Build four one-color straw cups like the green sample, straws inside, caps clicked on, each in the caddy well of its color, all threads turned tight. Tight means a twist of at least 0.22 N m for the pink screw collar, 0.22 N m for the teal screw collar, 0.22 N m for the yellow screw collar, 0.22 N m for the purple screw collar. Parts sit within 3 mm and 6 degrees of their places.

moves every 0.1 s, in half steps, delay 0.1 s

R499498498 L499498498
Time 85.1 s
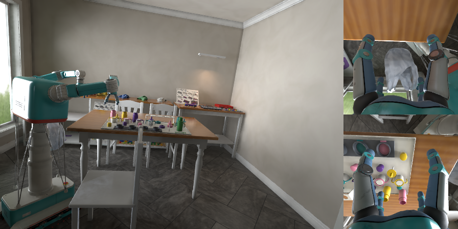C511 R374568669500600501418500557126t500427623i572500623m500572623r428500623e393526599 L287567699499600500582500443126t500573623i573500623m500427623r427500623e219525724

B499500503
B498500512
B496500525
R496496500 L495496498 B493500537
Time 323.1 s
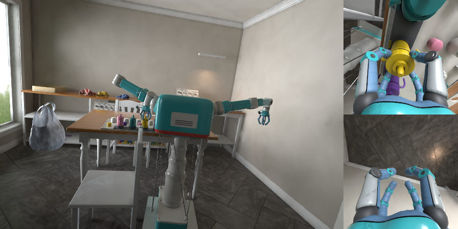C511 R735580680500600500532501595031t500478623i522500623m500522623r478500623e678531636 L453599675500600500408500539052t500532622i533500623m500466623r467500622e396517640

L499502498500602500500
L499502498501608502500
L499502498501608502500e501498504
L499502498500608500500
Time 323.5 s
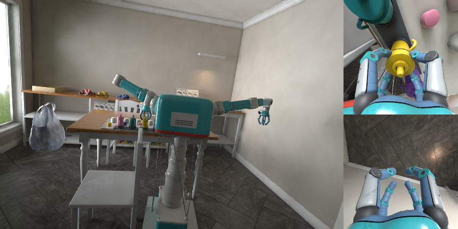C511 R735580680500600499532501595031t500478623i522500623m500522623r478500623e678531636 L453599676500600500459500591052t500532622i533500623m500466623r467500622e396517640

L499502498500608500500
L499502498501608502500
L499502498501608502500e501500502
L499502498500610500500
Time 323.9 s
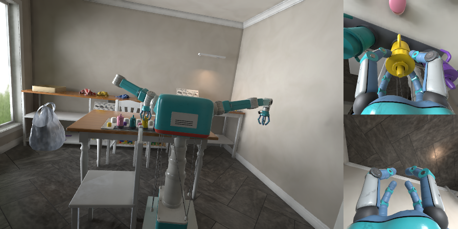C511 R735580680500600499532501595031t500478623i522500623m500522623r478500623e678531636 L453600676500600500538500593052t500532622i533500623m500466623r467500622e396517640

L497502499500610500500
L497502499501608502500e501500504
L497504499501608502500
L497506499500608500500
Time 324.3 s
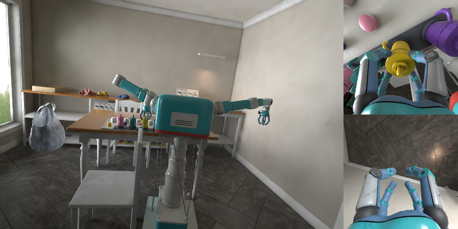C511 R735580680500600500532501595031t500478623i522500623m500522623r478500623e678531636 L453600675500600500597500526052t500532622i533500623m500466623r467500622e397517641

L497508499500608500500e501502504
L497510499501608502500e503500507
L497512499501608502500t500468484m500544473r543499474e500502506
L497514499500598500500e500504504
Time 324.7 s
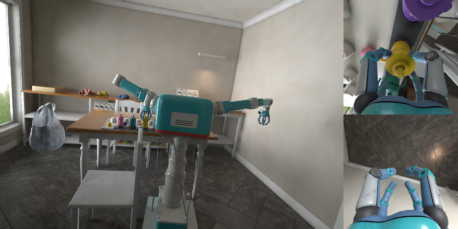C511 R735580680500600500532501595031t500478623i522500623m500522623r478500623e678531636 L453600675500600500590500457052t500532622i533500622m500466622r467500622e397517641

L497514499500588500500e500506504
L498514501500580500500e500504506
L498516501500576500500
L498514501500574500500
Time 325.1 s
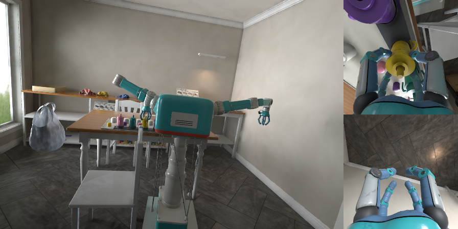C511 R735580680500600500532501595031t500478623i522500623m500522623r478500623e678531636 L453600675500600500546500411052t500532622i533500622m500466622r467500622e397517641

L498514501500574500500
L498514501500574500500
L498514501500572500500
L498514501500564500500e505498509
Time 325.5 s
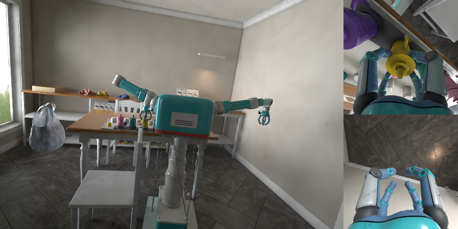C511 R735580680500600500532501595031t500478623i522500623m500522623r478500623e678531636 L453600675500600500487500401053t500532622i533500622m500466622r467500622e396518640

L500514500500554500500e503498507
L500514500500534500500
hold
hold
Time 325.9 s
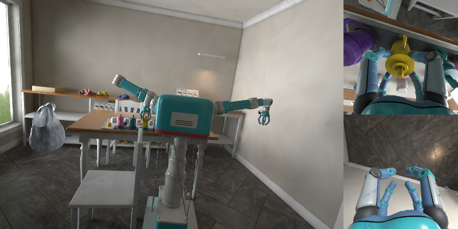C511 R735580680500600500532501595031t500478623i522500623m500522623r478500623e678531636 L453600675500600500464500407053t500532622i534500622m500466622r468500622e396517640

Lt500475489i464500483m500536483r534500483
Lt500491498i486500497m500514497r513500497
Lt500501500i500500501m500500501r500500501
Lt500502500i502500500m500498500r498500500
Lt500503500i503500500m500497500r498500500
Lt500503500i503500500m500497500r497500500
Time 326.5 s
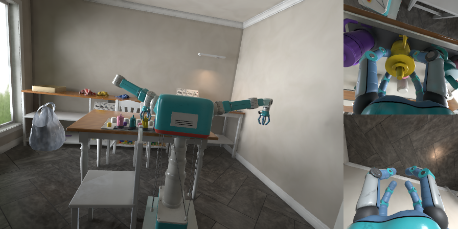C511 R735580680500600500532501595031t500478623i522500623m500522623r478500623e678531636 L453601675500600500464500407057t500534622i536500623m500464623r465500623e396518641

Lt500509500i508500500m500492500r491500500
Lt500509501m500494500
Lt500506501i505500500m500495500
Lr497500501
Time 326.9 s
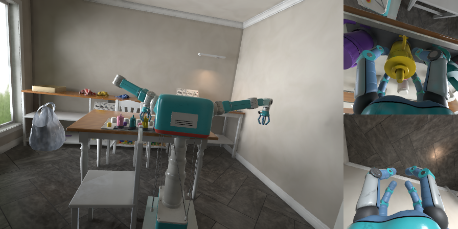C511 R735580680500600500532501595031t500478623i522500623m500522623r478500623e678531636 L453602675500600500463500407070t500542622i542500623m500458623r459500623e397518641

hold
hold
L500482500
L502462499
L503436501
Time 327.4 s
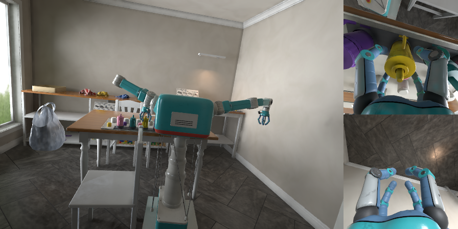C511 R735580680500600499532501595031t500478623i522500623m500522623r478500623e678531636 L453601675500600500463500407074t500544623i544500623m500456623r456500623e396517641

L509422507500496500500
L531440531500482500500
L557470557500468500500e548464578
L570496574500460500500e564466599
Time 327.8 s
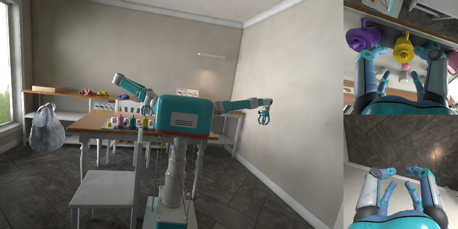C511 R735580680500600500532500595031t500478623i522500623m500522623r478500623e678531636 L456588678500600500468500405074t500544623i544500623m500456623r456500623e398514640

L575512576500456500500
L575520576500456500500
L575522576499458498500
L575522576501458497500
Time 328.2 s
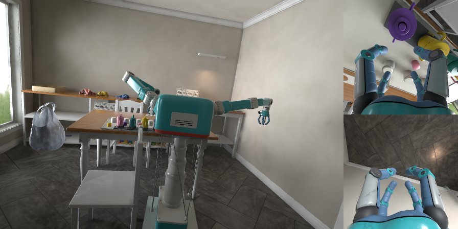C511 R735580680500600500532501595031t500478623i522500623m500522623r478500623e679531635 L474590697499600499504499400074t500544623i544500623m500456623r456500623e418509667

L574520574502458499500e583508569
L571520573502458499500e586510561
L567522568502462499500
L553530552502470499500
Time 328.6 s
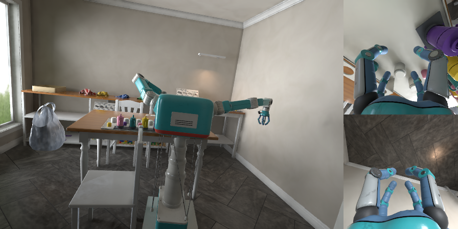C511 R735580680500600500532501595031t500478623i522500623m500522623r478500623e679531635 L491595714500600500535500407074t500544623i544500623m500456623r456500623e436512681

L536536537502478499500
L519532521
L507524506500496500500
L500512500
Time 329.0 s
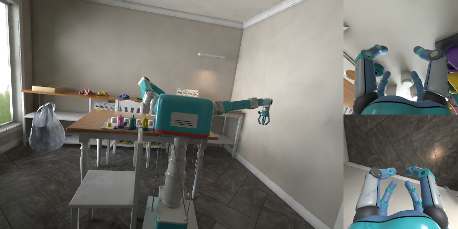C511 R735580680500600499532501595031t500478623i522500623m500522623r478500623e678531636 L498602721500600500548500412074t500544623i544500623m500456623r456500623e443517685

hold
L499498498
hold
Lt500501500i501500500m500499500r499500500
Lt500511501i511500501m500490501r490500501
Lt500532497i532500497m500468497r468500497
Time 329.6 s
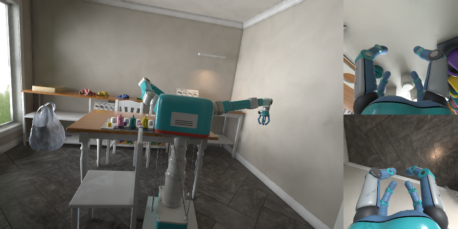C511 R735580680500600499532501595031t500478623i522500623m500522623r478500623e678531636 L498604721500600500548500412075t500544623i544500623m500456623r456500624e443518686

Lt500547487i548500487m500452487r449500485
Lt500548478i550500476m500450476r450500477
Li535500476m500465476r465500476
Lt500517485
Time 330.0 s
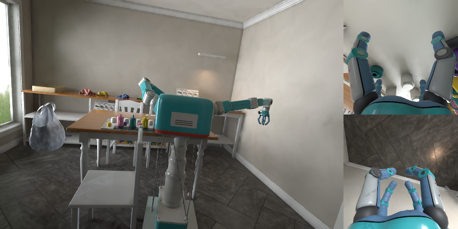C511 R735580680500600499532501595031t500478623i522500623m500522623r478500623e678531636 L498604721500600500548500412126t500588614i587500615m500413615r412500615e443518686

hold
hold
L500514500
L501532502
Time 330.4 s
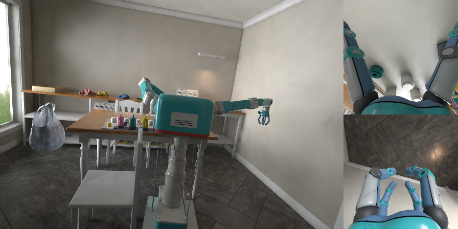C511 R735580680500600499532501595031t500478623i522500623m500522623r478500623e678531636 L498604721500600500548500412126t500604600i602500603m500398603r396500600e443519686

L500546504
L497550508
L491540514
L487530522
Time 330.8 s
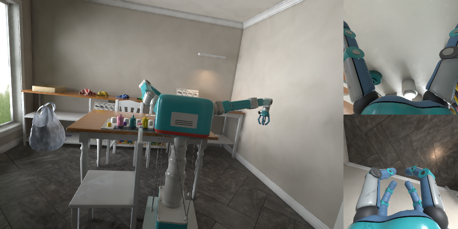C511 R735580680500600499532501595031t500478623i522500623m500522623r478500623e678531636 L497615723500600499548500412126t500604600i602500603m500398603r396500600e445525689

L484526525
L484524525
L487520522
L489518517e506514504
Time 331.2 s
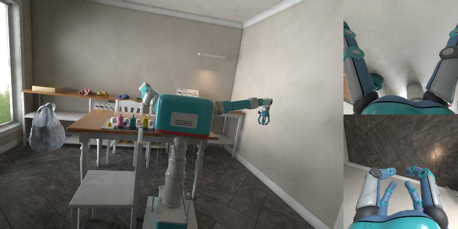C511 R735580680500600499532501595031t500478623i522500623m500522623r478500623e678531636 L495621728500600500548500412126t500605600i602500603m500398603r396500600e445530690

L495516508
L499514503
hold
L499502498m500497496
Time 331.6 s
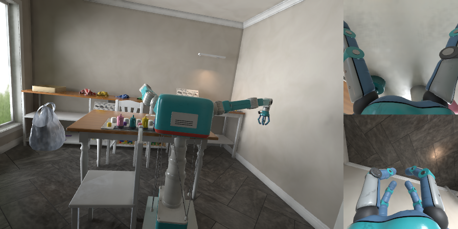C511 R735580680500600500532501595031t500478623i522500623m500522623r478500623e678531636 L493625731500600500548500412126t500605599i602500603m500398602r396500600e446533690

Lm500497496
Lm500496495
hold
hold
L502496489m500498498
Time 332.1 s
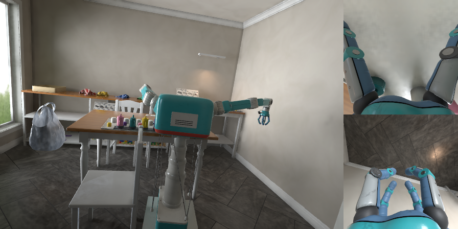C511 R735580680500600499532501595031t500478623i522500623m500522623r478500623e678531636 L493625730500600500548500412126t500605599i602500603m500396600r396500600e446533691

L503496475m500499498
L504496471
L505498470
L505498470
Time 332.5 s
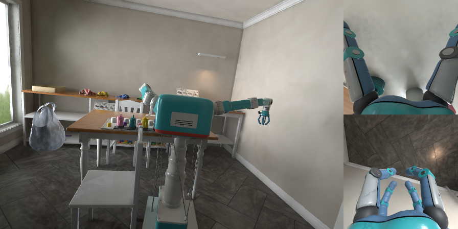C511 R735580680500600499532501595031t500478623i522500623m500522623r478500623e678531636 L494625726500600500548500412126t500605599i602500603m500396600r396500600e445531690

L505498468m500498497
L505498468500500500500
L504498471
L505498470m500497496
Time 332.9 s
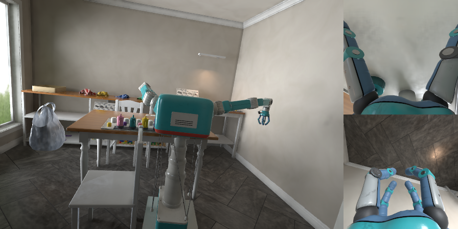C511 R735580680500600499532501595031t500478623i522500623m500522623r478500623e678531636 L495625719500600500548500412126t500605599i602500603m500396600r396500600e444529689

L505498470
L505496468
L505496470e501488497
L504498473m500498498e504490499
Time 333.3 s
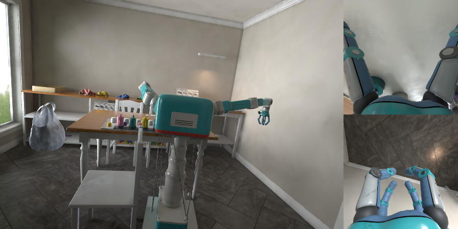C511 R735580680500600499532501595031t500478623i522500623m500522623r478500623e678531636 L496625712500600500548500412126t500605599i602500602m500396600r396500600e444526689

L504498477m500499498e502494499
L501498487e502496499
L500496494
L499488498
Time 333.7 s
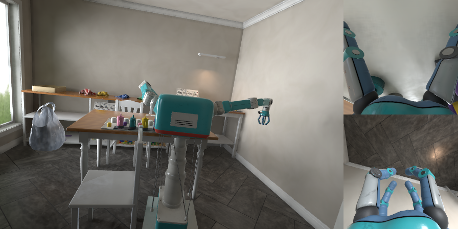C511 R735580680500600499532501595031t500478623i522500623m500522623r478500623e678531636 L497625709500600500548500412126t500605599i602500602m500396600r396500600e444525688

L500476500m500498497
L500466500m500498497
L501462497
L501468497m500498497
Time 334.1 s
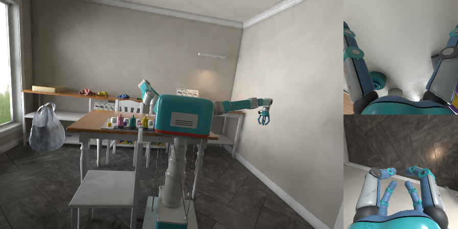C511 R735580680500600499532501595031t500478623i522500623m500522623r478500623e678531636 L497619709500600500548500412126t500605599i602500602m500397602r396500600e443522687

L500476500
L500484500
hold
L499498498
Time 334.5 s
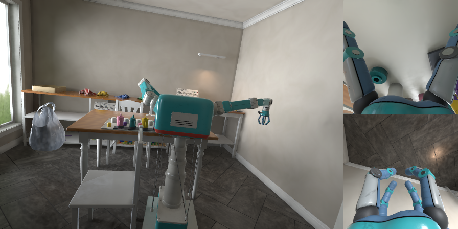C511 R735580680500600499532501595031t500478623i522500623m500522623r478500623e678531636 L497616709500600500548500412126t500605599i602500602m500398602r396500600e442520686

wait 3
Lt500499501i502500498m500498498r500500501
Lt500492509i495500506m500505506r507500508
Lt500481518i483500515m500517515r518500516
Lt500474520i474500519m500526519r526500519
Lt500475516i475500516m500525516r525500516
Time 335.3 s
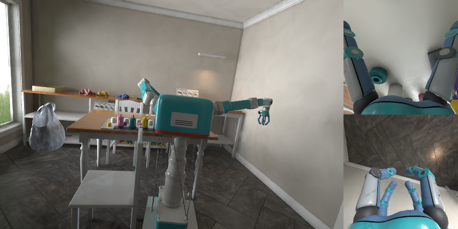C511 R735580680500600499532501595031t500478623i522500623m500522623r478500623e678531636 L496616709500600500548500412126t500598607i598500607m500402607r402500607e442520686

hold
hold
hold
hold
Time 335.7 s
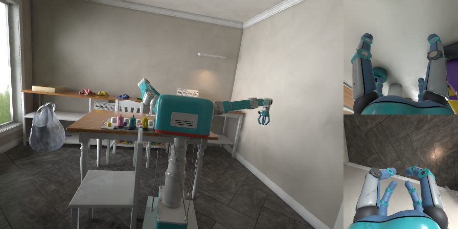C511 R735580680500600499532501595031t500478623i522500623m500522623r478500623e678531636 L496616709500600500548500412126t500573623i574500622m500426623r426500622e442520686

L498484505500496500500t500492500i490500501m500509501r510500501
L492470514500490500500t500488500i487500501m500513501r513500501
L480458531500480500500i488500500m500512500r512500500
L469450548500470500500t500492499i490500499m500510499r510500499
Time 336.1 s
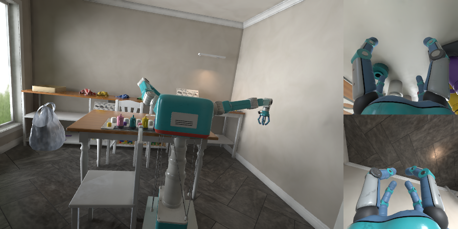C511 R735580680500600499532501595031t500478623i522500623m500522623r478500623e678531636 L495612711500600500553500415114t500564624i563500624m500436624r437500624e441519685

L466448561500462500500t500494499i490500499m500510499r510500499
L463452566500458500500t500494500i489500500m500511500r511500500e493488492
L466462561502462499500t500495500i488500500m500512500r512500500e499492496
L472472550502468499500t500494500i494500500m500505500r506500500e500498500
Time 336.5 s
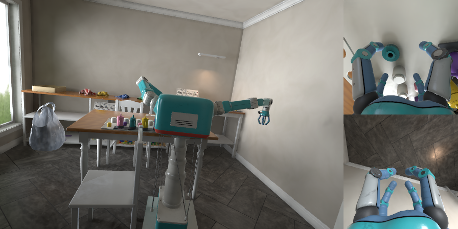C511 R735580680500600499532501595031t500478623i522500623m500522623r478500623e678531636 L488602725500600500575500434094t500556623i552500623m500448623r448500623e438516683

L481486533500478500500t500492500i495500500m500505500r505500500
L488498520500488500500t500491500i497500500m500503500r503500500
Lt500499501i493500500m500507500r507500500
L498500501501498502500t500489499i476500495m500524495r524500495
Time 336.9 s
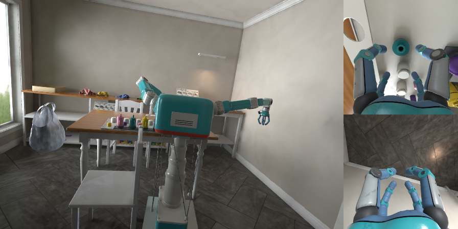C511 R735580680500600499532501595031t500478623i522500623m500522623r478500623e679531636 L484600732500600500584500445079t500547623i545500623m500454623r455500623e438516683

Lt500498500i499500500m500501500r501500500
Lt500487498i489500498m500512498r511500498
Lt500502500i512500502m500489502r488500502
hold
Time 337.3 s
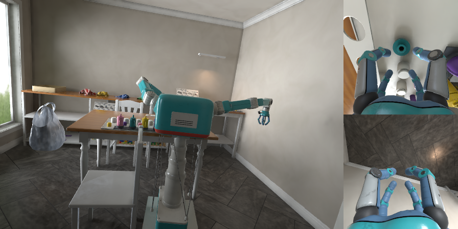C511 R735580680500600499532501595031t500478623i522500623m500522623r478500623e678531636 L484600732500600500584500446060t500539623i534500622m500466622r466500622e438517684

Lm500490501
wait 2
L499496498
L499498498
L501512497
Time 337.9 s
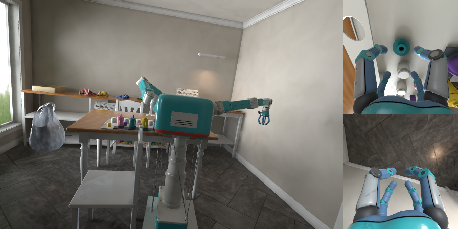C511 R735580680500600499532501595031t500478623i522500623m500522623r478500623e678531636 L484600732500600500584500446074t500544623i544500623m500456623r456500623e438516684

L501528497
L501542497
L502550499
L503552497
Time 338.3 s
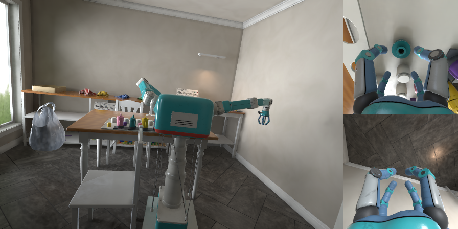C511 R735580680500600499532501595031t500478623i522500623m500522623r478500623e678531636 L484606732500600500584500446074t500544623i544500623m500456623r456500623e439520685

L503548497
L502542499
L500536500
L499528498
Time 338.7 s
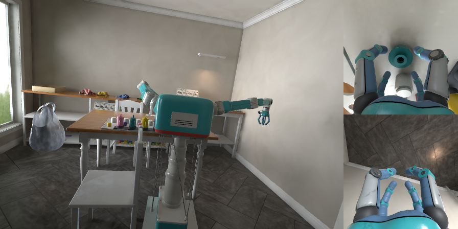C511 R735580680500600499532501595031t500478623i522500623m500522623r478500623e678531636 L485617732500600500584500446074t500544623i544500623m500456623r456500623e441526688

L499522498e505508502
L499510498
L502500499
hold
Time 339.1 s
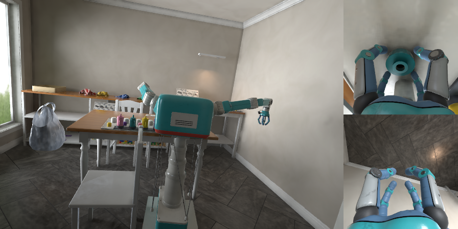C511 R735580680500600499532501595031t500478623i522500623m500522623r478500623e678531636 L485623731500600500584500446074t500544623i544500623m500456623r456500623e442529688

Lt500495500i495500500m500505500r505500500
hold
Lt500495500i495500500m500505500r505500500
Lt500495500i495500500m500505500r505500500
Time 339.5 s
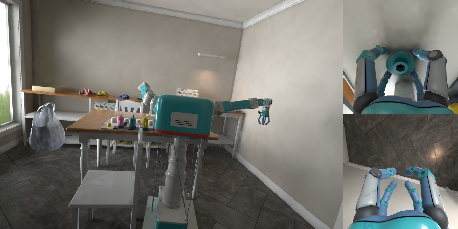C511 R735580680500600499532501595031t500478623i522500623m500522623r478500623e678531636 L485623732500600500584500446066t500539623i540500623m500460623r460500623e442529689

Lt500495500i495500500m500505500r505500500
Lt500495500i495500500m500505500r505500500
Lt500495500i495500500m500505500r505500500
Lt500495500i495500500m500505500r505500500
Lt500499500i499500500m500501500r501500500
Lt500487496i481500494m500520494r519500494
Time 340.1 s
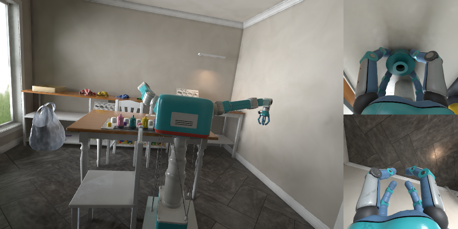C511 R735580680500600499532501595031t500478623i522500623m500522623r478500623e678531636 L485623732500600500584500446054t500533623i534500623m500466623r466500623e442529689

Lt500474489i464500483m500537483r536500483
Lt500466481i455500471m500546471r545500471
Lt500467482i456500472m500545472r544500472
Lt500468483
Li457500473r543500473
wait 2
L497478497500498500500
L493458494500490500500
L485438482499470498500
